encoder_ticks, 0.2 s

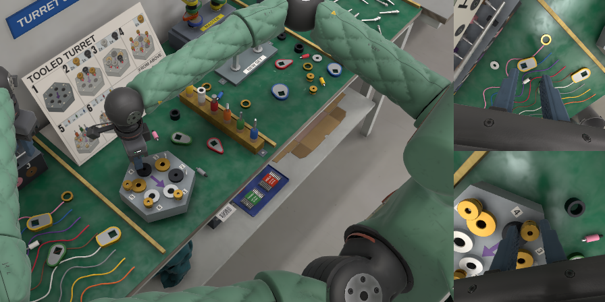R joints 99 0 -98 87 -81 83 -166, 688 291 81, 0 0 -100, 95 -31 0, 29. L joints 121 63 -114 93 104 -93 -27, 785 513 232, 0 0 -100, -82 -57 0, 29. Torso joints 450. Base. Camera -23 643 1198, 42 -40 -82, -67 -74 2
3171,2048,936,3037,1124,2988,157,29,3427,2761,754,3106,3226,988,1738,29,450,0,0,2048

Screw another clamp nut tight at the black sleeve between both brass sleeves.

3171,2048,936,3035,1125,2988,156,0,3427,2761,754,3106,3226,988,1738,29,450,0,0,2048
